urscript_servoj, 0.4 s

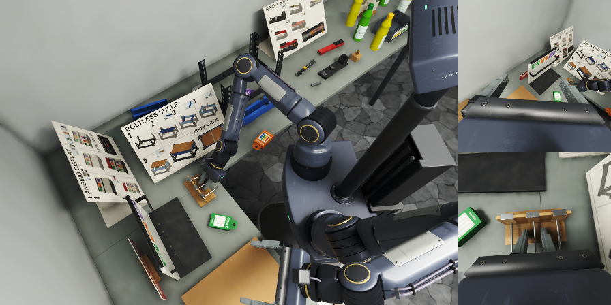R joints 42 64 40 116 41 -28 69, 503 -138 34, 51 34 -79, 55 -84 0, 26. L joints 20 -35 1 122 29 43 121, 357 278 478, 83 -25 -50, -29 -96 0, 110. Torso joints 575. Base. Camera 392 352 1149, -1 -50 -87, -100 8 -3
servoj([0.7309, 1.1184, 0.7015, 2.0161, 0.7105, -0.4930, 1.2012]) # right
rq_move(195) # right
servoj([0.3433, -0.6142, 0.0175, 2.1275, 0.5126, 0.7552, 2.1160]) # left
rq_move(0) # left
set_torso([0.575])
set_base([0.000, 0.000, 0.0000])

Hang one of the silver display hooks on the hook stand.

servoj([0.7315, 1.1219, 0.7017, 2.0150, 0.7073, -0.4947, 1.2016]) # right
rq_move(255) # right
set_base([0.000, 0.000, -0.0002])
